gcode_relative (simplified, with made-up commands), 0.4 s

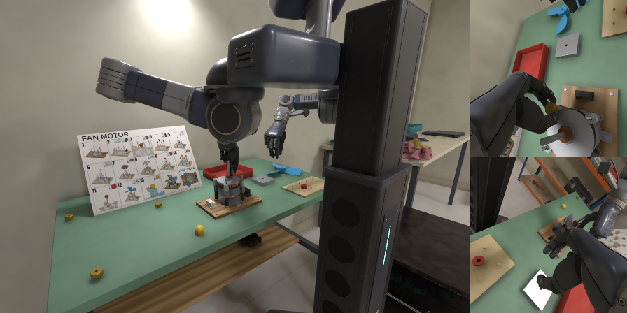R 319 -194 152, 0 0 -100, -34 94 0, 40, tips 15 19 124, 24 74 125, 6 74 125, -10 41 66, -21 39 59. L 353 29 113, -3 12 -99, -62 77 11, 16, tips 16 -29 124, 24 -60 125, 5 -61 125, -10 -40 60, -21 -39 54. Base. Camera -312 503 388, 78 -58 -26, -60 -80 -2

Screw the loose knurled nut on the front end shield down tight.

T1 G91 G1 X0.0 Y0.0 Z0.0 A0.0 B0.0 C0.0 S39.4
T2 G91 G1 X-1.0 Y-0.2 Z0.1 A-0.1 B0.0 C-32.4 S1.1
T2 M100 (ring) -0.4 -1.3 -2.4
T2 M100 (little) -0.3 -0.5 -0.9
